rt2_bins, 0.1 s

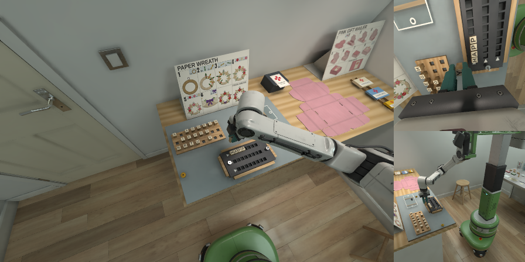R 697 -77 128, 1 -1 -100, -100 0 -1, 17. Base. Head -20 61. Camera 504 172 670, 46 -17 -87, -34 -94 0

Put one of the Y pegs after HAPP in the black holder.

0 118 112 126 128 128 128 228 128 128 128 128 128
